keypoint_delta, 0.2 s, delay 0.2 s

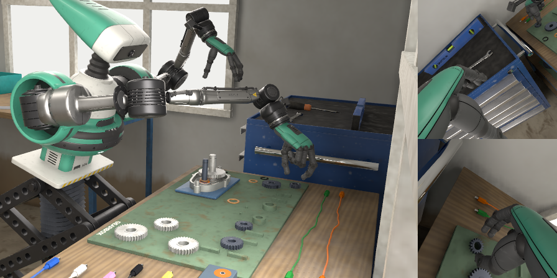R 257 369 1225, -1 100 1, 85 2 -52, 36, tips 15 21 124, 23 72 125, 7 72 125, -10 40 66, -22 39 60. L 49 156 1608, 0 100 0, -92 0 39, 96, tips 15 12 123, 21 -106 124, 4 -106 125, -13 -107 122, -28 -104 102. Base. Camera 422, 1 23 97, 100 -5 0

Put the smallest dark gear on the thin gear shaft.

R500522497504501498496501503t500500500i500500500m500500500r500500500l500500500 L500500500 B500500500
